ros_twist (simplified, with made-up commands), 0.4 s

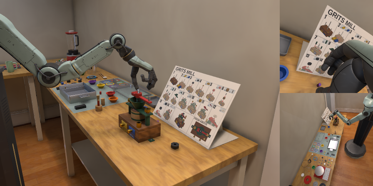R 134 -685 972, 0 0 -100, 2 -100 0, 41, tips 19 26 149, 31 86 150, 8 86 150, -13 48 80. Base. Camera -983 -520 1327, 94 -13 -33, -13 -99 0

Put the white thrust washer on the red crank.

twist: {linear: {x: 0.212, y: 0.068, z: -0.063}, angular: {x: 0.01, y: 0.00, z: 0.15}}
gripper: {position: 0.042}
thumb: {thumb_x: 0.000, thumb_y: 0.000, thumb_z: 0.000}
index: {index_x: 0.000, index_y: 0.000, index_z: 0.000}
middle: {middle_x: 0.000, middle_y: 0.000, middle_z: 0.000}
ring: {ring_x: 0.000, ring_y: 0.000, ring_z: 0.000}
cmd_vel: {linear: {x: 0.000, y: 0.000}, angular: {z: 0.000}}
